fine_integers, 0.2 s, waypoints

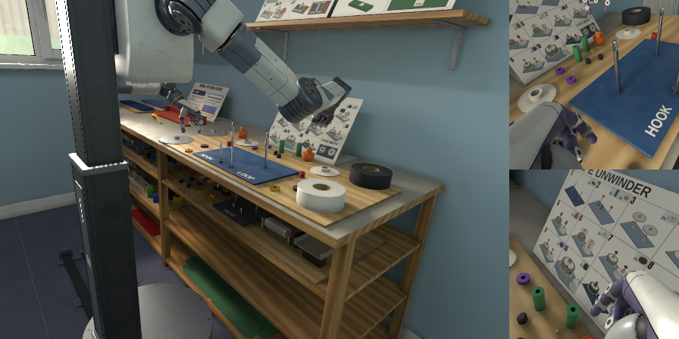R 662 -93 946, -23 38 -90, 86 51 0, 27, tips 15 16 125, 15 74 126, 6 43 74, -10 40 67, -21 39 60. L 338 285 897, -22 -38 -90, -87 50 0, 33, tips 15 -14 125, 15 -78 125, 6 -44 74, -10 -40 66, -21 -39 60. Base. Camera -333 -915 1208, 62 71 -33, 77 -64 5
66199,-9270,94585,-13459,-23678,-3117,2749,1514,1624,12498,1512,7413,12577,591,4334,7417,-966,3966,6667,-2134,3911,6007,33787,28507,89652,13659,-23661,3131,3257,1529,-1357,12465,1539,-7847,12541,588,-4381,7410,-965,-4005,6596,-2092,-3894,5963,0,0,0

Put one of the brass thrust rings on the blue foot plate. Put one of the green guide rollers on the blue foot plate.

69284,-6187,91879,-13546,-23725,-3134,1227,1614,2924,12198,1712,5613,12177,591,4334,7217,-966,4066,6467,-2134,3911,5808,32288,28240,86851,13662,-23666,3105,3195,1529,-1257,12465,1538,-7681,12552,608,-4347,7440,-971,-4010,6593,-2102,-3838,6028,-9,-3,1
